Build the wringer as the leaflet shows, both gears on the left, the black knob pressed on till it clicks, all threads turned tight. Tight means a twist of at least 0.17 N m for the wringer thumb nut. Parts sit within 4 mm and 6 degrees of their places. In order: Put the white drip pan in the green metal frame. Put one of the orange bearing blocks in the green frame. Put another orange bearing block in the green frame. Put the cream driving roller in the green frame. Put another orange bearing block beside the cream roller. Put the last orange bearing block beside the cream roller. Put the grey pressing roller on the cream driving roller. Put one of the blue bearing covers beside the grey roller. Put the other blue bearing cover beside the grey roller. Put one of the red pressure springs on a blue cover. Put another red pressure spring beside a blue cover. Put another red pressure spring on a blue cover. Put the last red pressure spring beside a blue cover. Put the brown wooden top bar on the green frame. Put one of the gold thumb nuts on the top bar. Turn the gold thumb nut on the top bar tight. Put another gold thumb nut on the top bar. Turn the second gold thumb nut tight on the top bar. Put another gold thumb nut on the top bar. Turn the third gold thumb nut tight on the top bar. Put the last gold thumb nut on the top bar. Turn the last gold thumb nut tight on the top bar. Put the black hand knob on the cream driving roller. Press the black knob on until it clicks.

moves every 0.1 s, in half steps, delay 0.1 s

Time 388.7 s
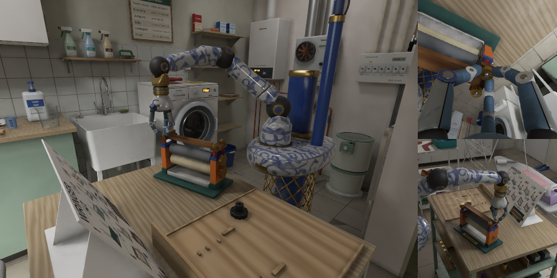C518 R454561468500600501422500562020t500480647i514511646m488512646e517488518

Rt500498499i501501499m497499499
Rt500497499i501501499m497500499
Rt500492500i508504500m489503500
Rt500487500i515507500m483507500
Rt500483501i518508501m482508501
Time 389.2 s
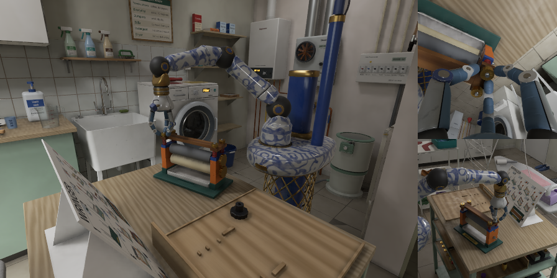C518 R454561468500600501422500562037t500472646i521514646m478514646e517488518

Rt500486500i516507501m485507501
hold
hold
hold
hold
hold
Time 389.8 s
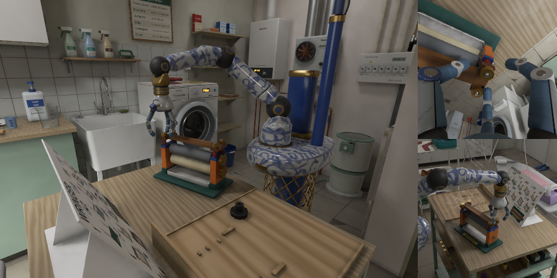C518 R454561468500600501422500562068t500458646i536521647m464521647e517488518

R500498500
R501490499500498500500
R503478497500496500500
R512468486500482500500
R526466472500458500500
R536470460500440500500e506494497
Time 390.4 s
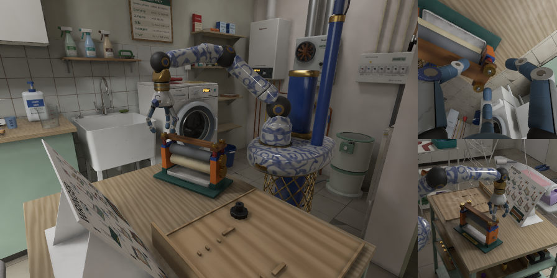C518 R457555465500600501413500549068t500458646i536521647m464521647e519485517

R542476457500434500500e501498499
R542486457500432500500
R540496456500430500500
R540504456499430499500
R542506454500430497500e489510494
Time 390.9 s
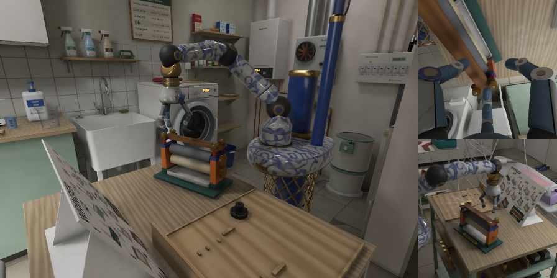C518 R468552453499600501401500487068t500458646i536521647m464521647e519485515

R542506454500430500500e487512493
R542506454500430500500e487512490
R543506456499432499500e489512486
R543506456499432499500e488514484
R543508456500430500500e485516481
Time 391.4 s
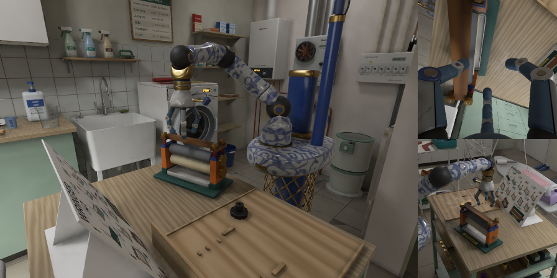C518 R479554441500600501429500430068t500458646i536521647m464521647e516488512

R542506454500432500500
R542506454501432499500
R543506456501430499500
R543506456499430499500e485520476
R542506457499432499500e484524474
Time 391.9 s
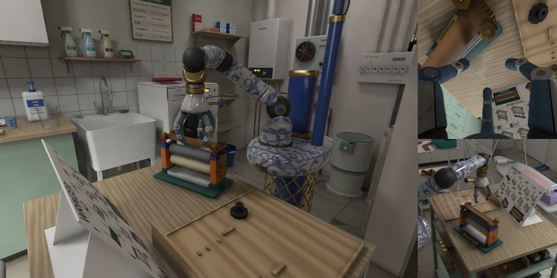C518 R490556429499600502486501401068t500458646i536521647m464521647e512492506

R542512454500432500500e485524467
R543522453500430500500e485526464
R543538456500430500500e484530466
R542552457499432499500e482536464
R543560456499432499500e482540461
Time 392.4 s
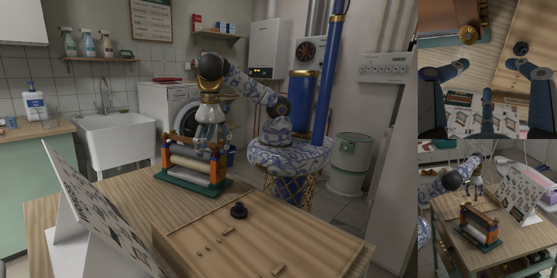C518 R502564416499600501549502413068t500458646i536521647m464521647e508500496

R543564456500430500500e485544459
R542564457500430500500e488544456
R542564457500430500500e490546455
R542562457500434500500e494544456
R540560458500436500500e498542455
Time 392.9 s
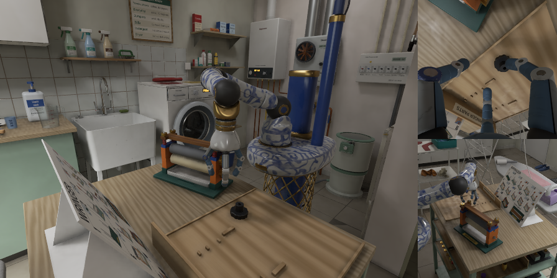C518 R513581404499600502592502461068t500458646i536521647m464521647e505512483

R535550467499444499500e499536465
R527538474497456500500e501528472
R517524483499474501500
R507510493500488500500
hold
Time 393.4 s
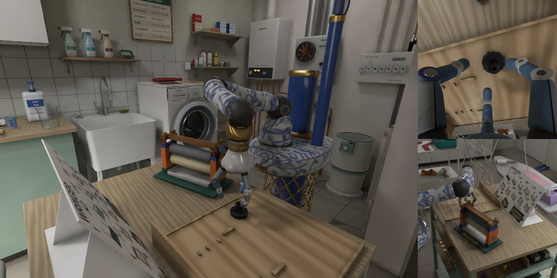C518 R519590398498600501600502494068t500458646i536521647m464521647e506518476

hold
R500500500
R501508501
R501520504
R501528504497500500500
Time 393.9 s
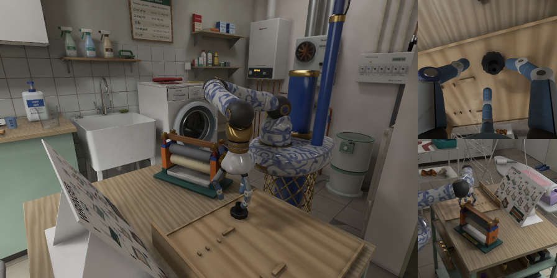C518 R519592398498600501600502494068t500458646i536521647m464521647e505519476

R500528503
R500524503
R500520500
R500514500
hold
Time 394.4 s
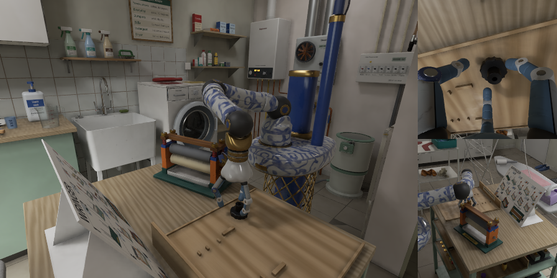C518 R519598399498600500600502494068t500458646i536521647m464521647e504522477

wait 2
Ri497498501m503498501
hold
Ri497498501
Ri497498501m503498501
Ri497498501m503498501
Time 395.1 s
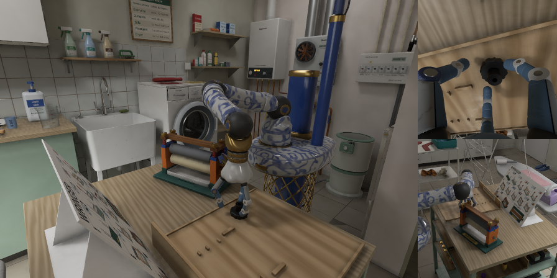C518 R519598399498600500600502494063t500458646i533519648m467519648e504522477

Ri497498501
Ri497498501m503498501
Ri496498500m504498500
Ri496498500m504498500
Ri496497500m505498500
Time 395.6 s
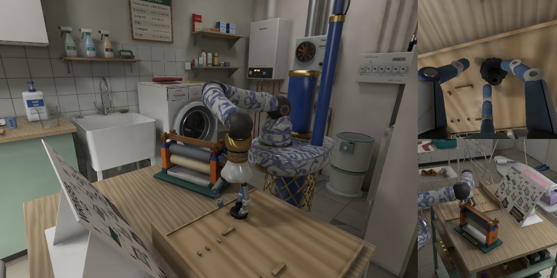C518 R519598399498600500600502494056t500458646i528517649m471516649e504522477

Ri496497500m505498500
Ri496497500m505497500
Ri493496498m507496498
Ri495497499m505497499
Ri495498499m505497499
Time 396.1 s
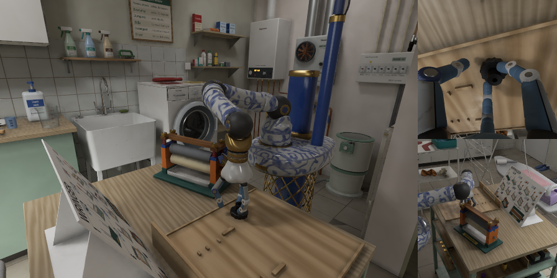C518 R519598399498600500600502494044t500458646i521512648m479512648e504522477

Ri496498500m504497500
Ri496498499m504497499
Ri496498500m505497499
Ri495498500m506498499
Ri495499500
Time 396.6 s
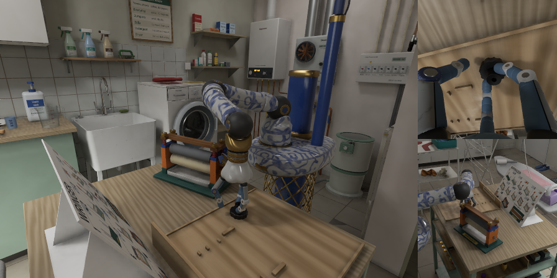C518 R519598399498600500600502494040t500458646i519510649m482509648e504522477

Rm504499499
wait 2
R507494499501500516500e509488489
R513488499502500528500
R518486499502500534500
R517488500504500535500
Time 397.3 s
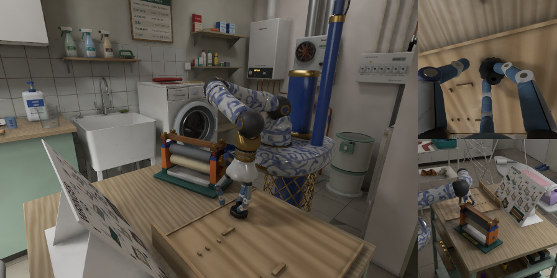C518 R521597399482598501598518494040t500458646i519510649m482509648e508517473

R518490499502500537500
R518492499501500535500
R520494500502500534500e536480457
R518494499504500535500e538488453
R520496498502500534500e541494450
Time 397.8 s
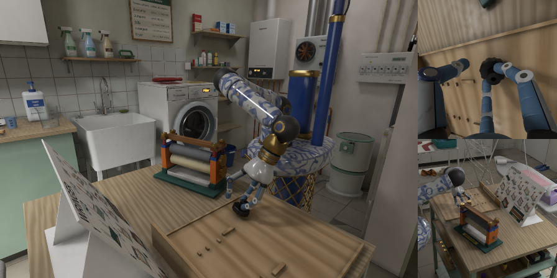C518 R525594398451587503587549495040t500458646i519510649m482509648e518510461

R518496499501500535500
R520498500502500537500
R520500500504500535500
R520502498502500534500
R518504499502500534500e556510449
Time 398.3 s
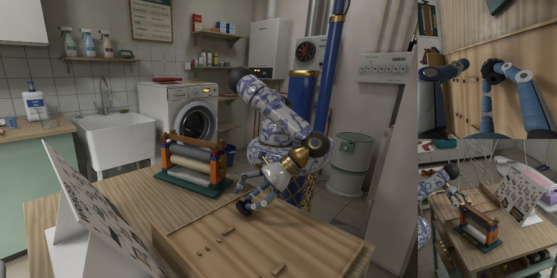C518 R529593398426567504567574496040t500458646i519510649m482509648e530510448

R520504500502500534500e569506448
R518504499502500534500e572506450
R518508499501500524500e559508463
R516510499500500514500e540508475
R514510500500500503500e524500488
